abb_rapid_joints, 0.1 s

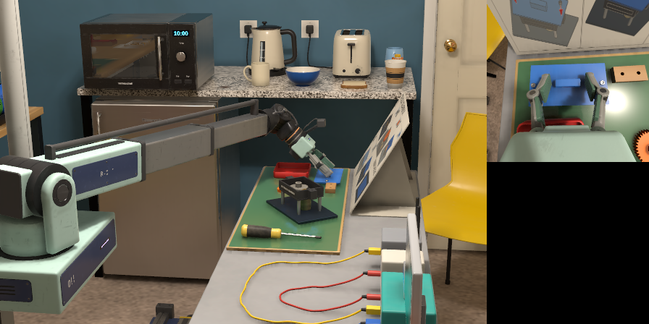R joints -68 86 279 279 -45 -72 -102, 595 937 38, 72 -1 -69, -2 -100 1, 60. Torso joints 580. Base. Camera 763 -1479 779, -17 94 -28, 98 17 -2
MoveAbsJ [-68.0,85.8,278.8,278.7,-45.3,-72.1,-102.1], vmax, fine, tool0;
g_MoveTo 60.2;
Set_torso [579.7];
Set_base [0.0,0.0,0.0];

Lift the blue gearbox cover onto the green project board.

MoveAbsJ [-68.0,86.0,278.6,278.6,-45.1,-72.1,-102.2], vmax, fine, tool0;
g_MoveTo 63.2;
